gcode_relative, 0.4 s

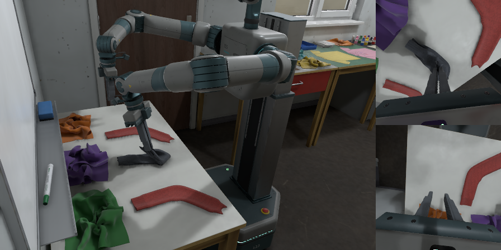R 641 -198 884, 0 0 -100, -1 100 0, 38. L 582 167 835, -20 20 -96, -68 -74 -1, 6. Base. Camera 866 1065 1469, -39 -78 -49, -91 42 5

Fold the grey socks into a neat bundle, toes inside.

T1 G91 G1 X-0.2 Y0.3 Z0.2
T2 G91 G1 X-10.4 Y8.9 Z16.1 A-7.5 B-8.3 C-0.7 S4.7
